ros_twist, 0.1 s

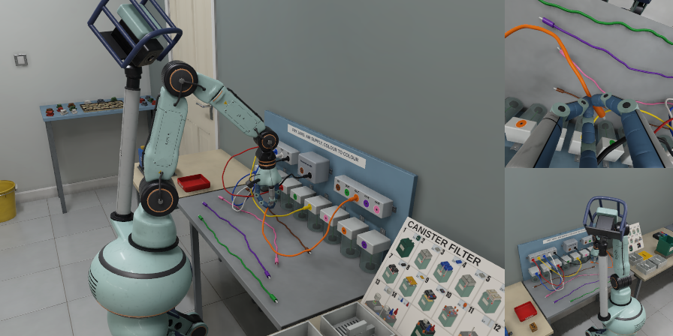R 341 -79 180, 7 -2 -100, 26 97 -1, 0, tips 0 -1 147, 9 7 144, -8 3 148. Base. Camera -397 -1257 871, 46 81 -37, 87 -49 0

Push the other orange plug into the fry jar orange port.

twist: {linear: {x: -0.016, y: -0.147, z: -0.113}, angular: {x: -0.13, y: -0.19, z: -0.64}}
gripper: {position: 0.062}
thumb: {thumb_x: 0.000, thumb_y: 0.019, thumb_z: -0.035}
index: {index_x: -0.019, index_y: -0.010, index_z: -0.045}
middle: {middle_x: 0.014, middle_y: -0.005, middle_z: -0.055}
cmd_vel: {linear: {x: 0.000, y: 0.000}, angular: {z: 0.00}}
